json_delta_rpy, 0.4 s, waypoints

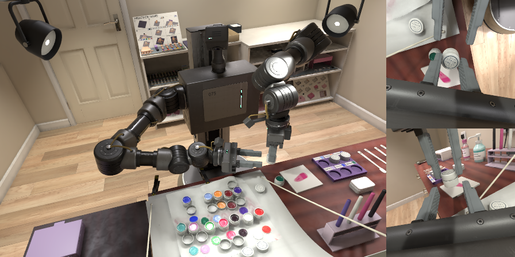R 497 -26 65, 45 89 0, 89 -45 -2, 42. L 517 11 90, 0 0 -100, -85 53 0, 30. Base. Camera 1029 -355 623, -81 17 -57, 26 96 -8

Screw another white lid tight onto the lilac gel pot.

{"right": {"position": {"x": 18.1, "y": 38.1, "z": -3.4}, "rotation": {"roll": 0.0, "pitch": 0.0, "yaw": -0.2}}, "left": {"position": {"x": 0.0, "y": 0.6, "z": 0.2}, "rotation": {"roll": 0.0, "pitch": -0.1, "yaw": 51.3}, "grip": 0.01}}
